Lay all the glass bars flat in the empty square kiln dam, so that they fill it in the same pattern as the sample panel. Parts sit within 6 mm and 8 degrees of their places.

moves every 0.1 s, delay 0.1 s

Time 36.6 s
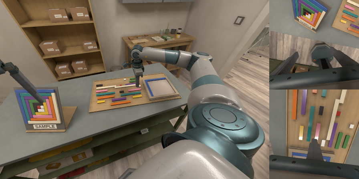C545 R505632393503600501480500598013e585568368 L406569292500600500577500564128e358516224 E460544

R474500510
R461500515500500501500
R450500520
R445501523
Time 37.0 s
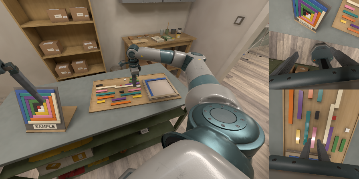C545 R497632396502600500480500598023e579569370 L406569292500600500577500564128e357516224 E460544

R446507523500500501500
R451513520
R464518514501500502500
R477519508501500502500
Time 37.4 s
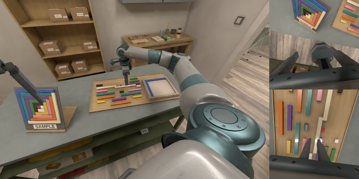C545 R482635403502600499480501598023e562572374 L406569292500600500577500564128e358516224 E460544

R490515504
hold
hold
hold
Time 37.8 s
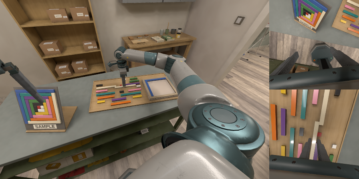C545 R478639405500600500480500598023e557574374 L406569292500600500577500564128e358516224 E460544

hold
hold
R499503498
R498507498
R498511499
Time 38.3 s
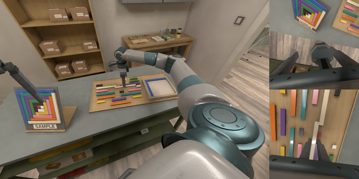C545 R477640405500600500480500598023e557575374 L406569292500600500577500564128e358516224 E460544

R499512499
hold
hold
hold
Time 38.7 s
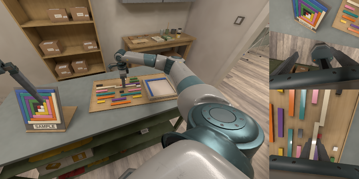C545 R477644405500600500480500598023e557576374 L406569292500600500577500564128e358516224 E460544

R500500499500500500477
hold
hold
hold
hold
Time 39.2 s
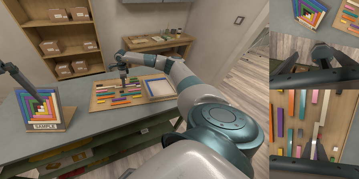C545 R477644405500600500480500598017e557576374 L406569292500600500577500564128e358516224 E460544

hold
R500485499
R503471498
R516462494
R533462488500500499500
R553473482500500498500
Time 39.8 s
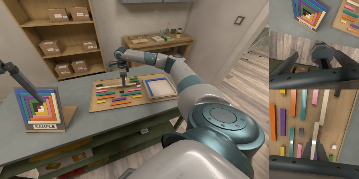C545 R478638405500600500480500598017e558574374 L406569292500600500577500564128e358516224 E460544

R567485478500500497500
R575494475500500497500
R577498474500500497500
R578498474500501497500
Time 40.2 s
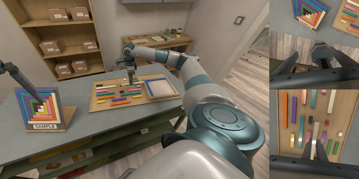C545 R495632399502600501480499598017e575570371 L406569292500600500577500564128e358516224 E460544

R578498474500501497500
R579498474
R579499473500500497500
R579499473
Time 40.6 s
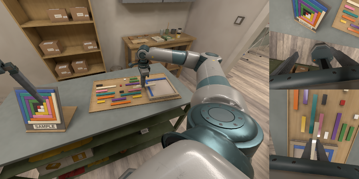C545 R519632392504600502480499598017e596566363 L406569292500600500577500564128e357516224 E460544

R577499474500500497500
R572498476500500497500
R564499478500500497500
R546503484499500499500
